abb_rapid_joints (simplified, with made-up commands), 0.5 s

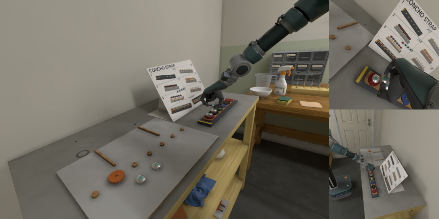R joints -2 121 -37 109 83 -12 40, 429 -499 69, 0 0 -100, 98 -22 0, 14, tips 17 27 107, 18 66 108, 6 45 62, -10 42 56, -22 42 51. Torso joints 653. Base. Camera 283 194 352, 47 -80 -37, -88 -47 -9
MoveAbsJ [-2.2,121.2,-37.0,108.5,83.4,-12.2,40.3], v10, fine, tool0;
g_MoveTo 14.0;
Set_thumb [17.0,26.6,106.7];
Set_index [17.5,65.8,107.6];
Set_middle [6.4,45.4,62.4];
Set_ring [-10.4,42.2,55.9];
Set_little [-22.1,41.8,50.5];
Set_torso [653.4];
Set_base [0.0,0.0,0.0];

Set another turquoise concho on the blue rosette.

MoveAbsJ [23.1,108.7,-53.7,88.9,117.4,-25.5,-11.1], v300, fine, tool0;
g_MoveTo 0.0;
Set_thumb [17.5,30.6,104.0];
Set_index [18.7,59.0,104.9];
Set_ring [-10.6,42.4,55.8];
Set_little [-21.7,41.9,50.4];
Set_base [-0.1,-0.1,0.0];
